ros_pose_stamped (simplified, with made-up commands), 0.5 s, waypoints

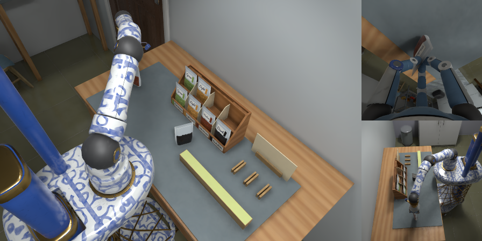R 472 457 164, 0 0 -100, -97 -24 0, 0, tips 0 -9 146, 5 4 146, -6 4 146. Base. Camera -55 -486 1078, 41 45 -79, 74 -67 0
pose: {position: {x: 0.4722, y: 0.4568, z: 0.1642}, orientation: {x: -0.788, y: 0.615, z: 0.001, w: 0.002}}
gripper: {position: 0.0000}
thumb: {thumb_x: 0.0000, thumb_y: -0.0091, thumb_z: 0.1465}
index: {index_x: 0.0054, index_y: 0.0042, index_z: 0.1460}
middle: {middle_x: -0.0063, middle_y: 0.0040, middle_z: 0.1460}
base: {forward: 0.0000, left: 0.0000, turn_left: 0.000}

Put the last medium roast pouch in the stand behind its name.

pose: {position: {x: 0.4755, y: 0.3862, z: 0.2042}, orientation: {x: -0.568, y: 0.823, z: 0.001, w: -0.002}}
thumb: {thumb_x: 0.0000, thumb_y: 0.0013, thumb_z: 0.1412}
index: {index_x: -0.0071, index_y: -0.0044, index_z: 0.1375}
middle: {middle_x: 0.0063, middle_y: -0.0037, middle_z: 0.1378}
base: {forward: -0.0004, left: -0.0003, turn_left: 0.001}
